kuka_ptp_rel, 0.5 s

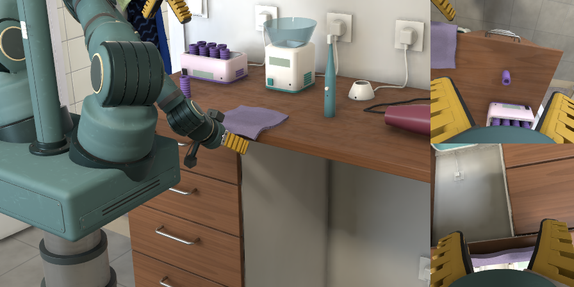R joints -61 91 -46 128 10 -51 50, 506 -57 848, 79 0 -62, -1 100 0, 76. L joints -6 31 0 92 -23 61 17, 580 182 1125, 0 0 -100, 0 100 0, 87. Torso joints 175. Camera -825 -1075 1538, 73 58 -38, 61 -79 -4

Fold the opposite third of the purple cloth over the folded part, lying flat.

R: PTP_REL {A1 -0.34, A2 1.45, A3 -0.23, A4 -0.70, A5 0.81, A6 -0.33, A7 0.93}
R: GRIP(75.0)
L: PTP_REL {A1 0.06, A2 0.01, A3 -0.02, A4 0.15, A5 -0.02, A6 -0.20, A7 0.00}
SET_torso({t1 1.2})
